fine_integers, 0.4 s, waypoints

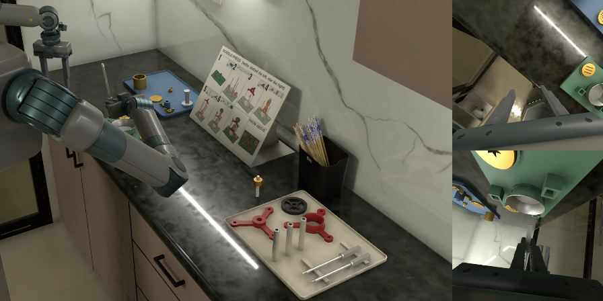R 620 195 125, 29 90 -33, -96 28 -9, 11. L 577 441 139, 0 0 -100, 50 -87 0, 67. Base. Camera -673 -1359 1140, 67 53 -52, 63 -78 1
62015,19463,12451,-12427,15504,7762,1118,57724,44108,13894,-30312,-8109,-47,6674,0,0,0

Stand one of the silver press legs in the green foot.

62229,22812,9639,-11403,15577,8685,0,57712,44073,13912,-30317,-8106,-43,6674,-3,6,5
